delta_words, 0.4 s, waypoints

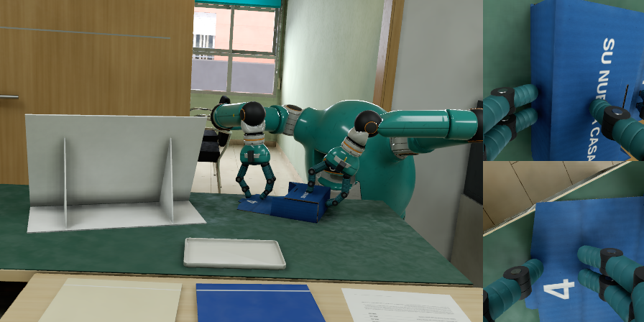R 71 426 1512, 11 99 -5, 94 -12 -33, 30, tips 0 -27 146, 12 20 147, -12 20 147. L 243 392 1411, -43 89 14, -84 -45 29, 45, tips 0 32 145, 12 -30 146, -12 -30 146. Base. Camera 447, 1 21 98, 100 -6 0

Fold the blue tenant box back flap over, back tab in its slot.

R right 9 up 16 near 5 tipright 1 close 14t500511498i500499500m500500500 L right 2 down 15 cw 1 tipright 2 close 15t500491500i500500500m500499500 B500500500
